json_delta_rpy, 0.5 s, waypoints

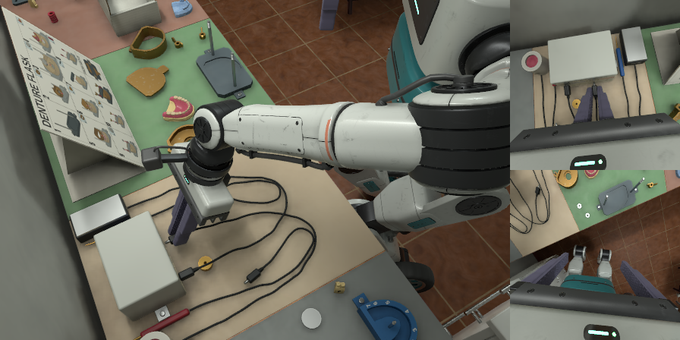R 305 -1 1041, 0 0 -100, 0 -100 0, 128. L 551 381 836, 36 23 -91, 52 -85 -1, 12. Camera 387 670 1501, 5 -54 -84, -100 -6 -2

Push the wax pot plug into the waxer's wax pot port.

{"right": {"position": {"x": -0.2, "y": 0.0, "z": 0.0}, "rotation": {"roll": 0.0, "pitch": 0.0, "yaw": -0.1}}, "left": {"position": {"x": 12.4, "y": 7.3, "z": 1.1}, "rotation": {"roll": 0.4, "pitch": -1.0, "yaw": -0.1}, "grip": 0.00}}
